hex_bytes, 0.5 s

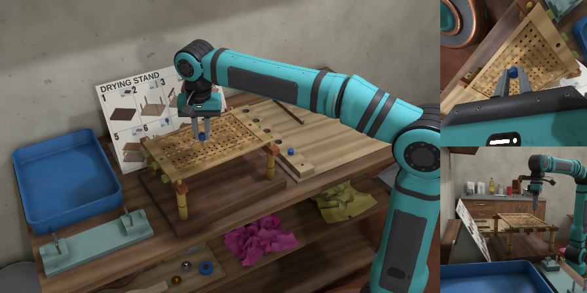R -78 722 977, 0 100 0, -100 0 5, 18. Base. Camera 975, -2 62 79, 100 4 0

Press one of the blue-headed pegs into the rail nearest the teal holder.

892CD386E800800800FF9800800800
